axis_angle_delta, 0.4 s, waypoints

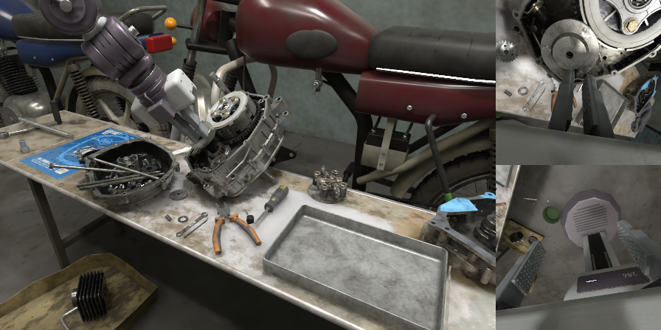R 306 43 493, 0 0 -100, 0 -100 0, 104. L 371 610 150, 59 10 -80, 76 -38 52, 13. Camera 288 14 406, 25 85 -47, 96 -29 0

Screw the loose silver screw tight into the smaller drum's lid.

right position: 0.1 0.0 0.0; rotation: 0.85 -0.10 -0.51 0.1
left position: 0.5 0.0 0.4; rotation: -0.60 -0.09 0.80 47.9
